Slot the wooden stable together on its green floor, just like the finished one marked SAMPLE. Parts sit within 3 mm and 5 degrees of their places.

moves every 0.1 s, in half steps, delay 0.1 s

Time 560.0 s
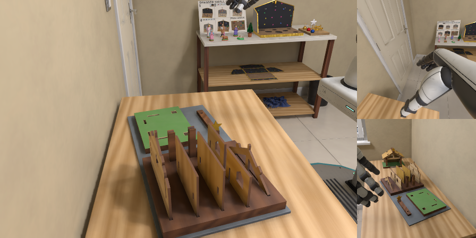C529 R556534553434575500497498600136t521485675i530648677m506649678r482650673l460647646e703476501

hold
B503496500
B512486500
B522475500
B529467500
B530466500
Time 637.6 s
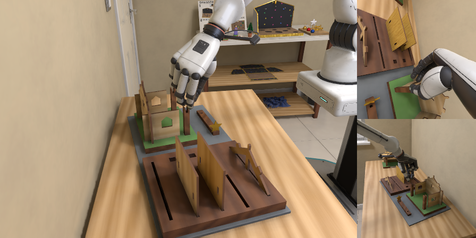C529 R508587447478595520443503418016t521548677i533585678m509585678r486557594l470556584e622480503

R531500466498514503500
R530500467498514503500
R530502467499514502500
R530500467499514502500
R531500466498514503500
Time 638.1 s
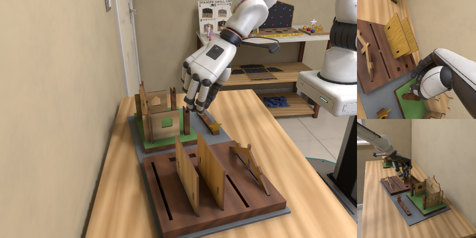C529 R517588436478595522431501428016t521548677i533585678m509585678r486557594l470556584e627479499

R534502465498514503500
R536502462498516503500
R537500457498518503500
R543502452497520505500
R551504443495526507500
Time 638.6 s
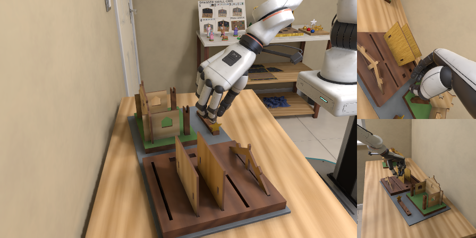C529 R525589426479595523421497438016t521548677i533585678m509585678r486557594l470556584e630479495

R559506436495530507500
R559508436495528507500
R553508444494526505500
R541510458495522504500
R532508468495518504500
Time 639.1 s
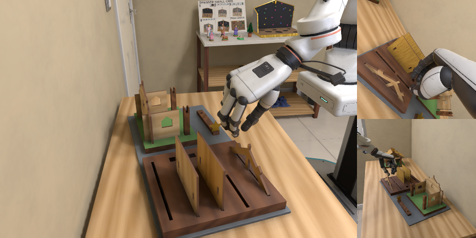C529 R541591408480595522408489463016t521548677i533585678m509585678r486557594l470556584e634482483

R521510480497512501500
R511508491
R506508499500502500500
hold
R502498501
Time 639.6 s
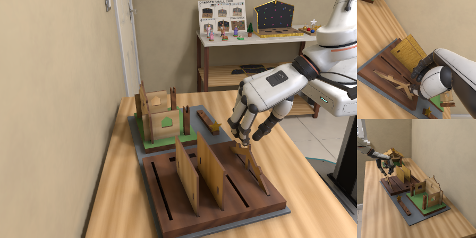C529 R544594404480595522405487471016t521548677i533585678m509585678r486557594l470556584e635484479

hold
hold
R501506503
R502514501
R502528501500498500500
R502540501
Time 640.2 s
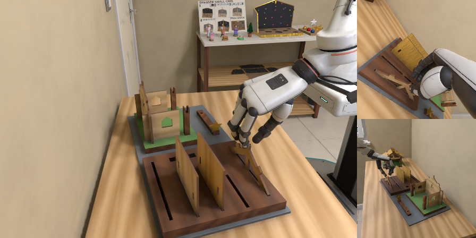C529 R544596403480595522405487470016t521548677i533585678m509585678r486557594l470556584e634485479

R501540503
R501532503t500503500i500497500m500497500
R501520503t500505500i500495500m500495500
R501512503t500505500i500495500m500495500
R502504501t500505500i500494500m500495500
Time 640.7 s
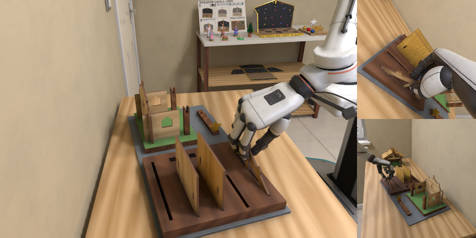C529 R544606403480595523406487470009t521551677i534582678m509581678r486557594l470556584e632488475

Rt500505500i500495500m500495500
Rt500502500i500494500m500494500
Rt501504499i500498499m500498499
Rt501510496i499496498m500497497r500501497l500500498
Rt502516494i498495497m499495496r500500496l501500496
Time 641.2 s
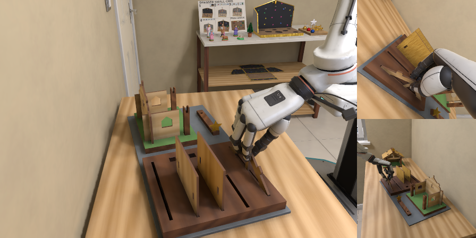C529 R544606403480595522406487470002t521554677i534577678m509577678r486557593l470556584e632488475

R501492503t501516494i498493497m499493496r500500496l501501496
R501484503r500500496l501501496
R502470501r500500496l501501496
R502462501t502514496r500501496
R502466501r500501496l500501497
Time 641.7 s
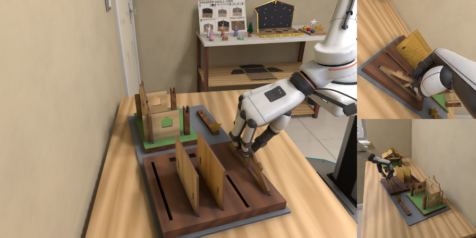C529 R544602403480595522406487470001t521555676i534577678m509577678r486557587l470557578e632487476

R501478503r499501496l500501497
hold
R502494501r499501497l500501497
hold
hold
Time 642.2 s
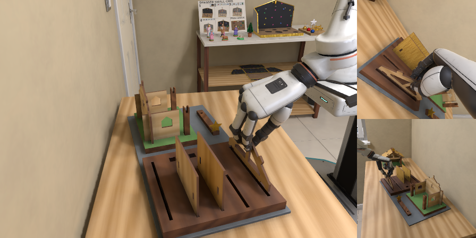C529 R544598403480595522406487470001t521555676i534577678m509577678r486558581l469558573e634485478

R498490506m500493497r500502499l500501499
R495482511
R485474526
R475468543499500497500r500502499
R463464560
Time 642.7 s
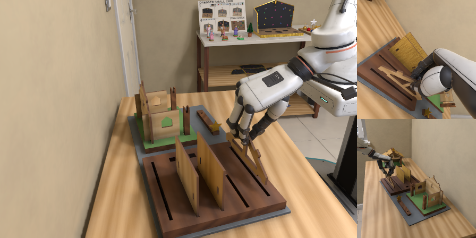C529 R541593409481596522405488470001t521555676i534577678m509577678r486560580l469560572e634483483

R455464571
R452466576
R451466578501502498500
R450466580
R449464581
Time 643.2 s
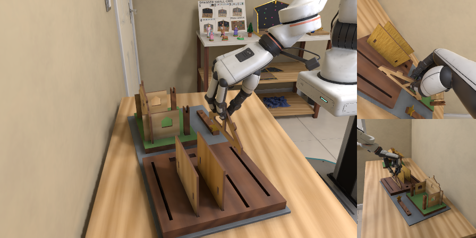C529 R529585427482596523405490470001t521555676i534577678m509577678r486561579l469560572e634479492

R450464582500500500500
R453466579
R450466580
R449466581500502500500
R450472580
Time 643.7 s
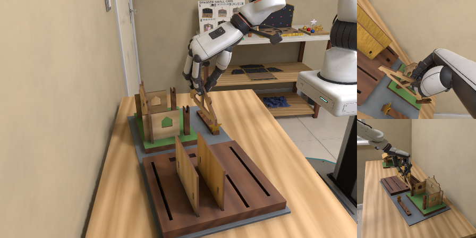C529 R515576449483596522405490470001t521555676i534577678m509577678r486561579l469560572e634476502

R449476581
R450482575
R453488572
R462498559
R472506544
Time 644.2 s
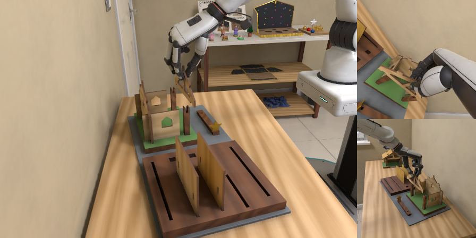C529 R501572469484596523405491470001t521555676i534577678m509577678r486561579l469560572e631476508

R486512527
R495510514
R501504506
R501500503502500501500
R502498501
